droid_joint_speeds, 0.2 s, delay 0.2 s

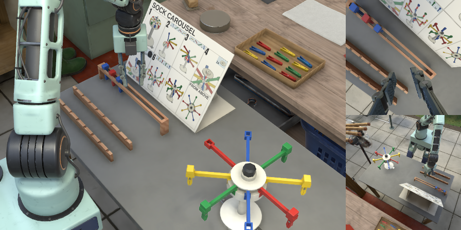R joints -54 35 -23 100 17 49 -37, 434 298 180, -1 -1 -100, 87 -50 0, 36. Torso joints 393. Base. Camera -121 -688 1152, 41 57 -71, 82 -58 0

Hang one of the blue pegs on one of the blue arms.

[0.08, 0.51, 0.35, -0.84, -0.18, 0.29, -0.55, 0.74, -0.001, 0.000, 0.000, 0.00]
